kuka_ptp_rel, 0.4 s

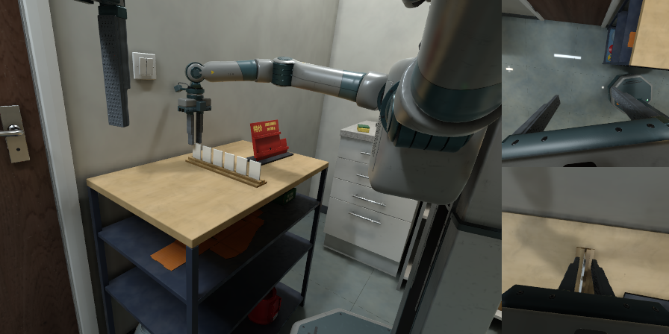R joints 98 17 -104 58 -77 84 -126, 770 -145 86, 0 0 -100, -26 -96 0, 29. L joints -2 115 14 96 117 -97 12, 446 585 305, 0 0 -100, 0 -100 0, 128. Torso joints 645. Base. Camera 173 766 369, 34 -88 -33, -92 -38 7

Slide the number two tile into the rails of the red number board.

R: PTP_REL {A1 -0.80, A2 -0.07, A3 -0.21, A4 0.11, A5 -0.55, A6 -0.70, A7 0.10}
L: PTP_REL {A1 0.05, A2 -0.03, A3 -0.02, A4 0.02, A5 -0.01, A6 -0.02, A7 0.01}
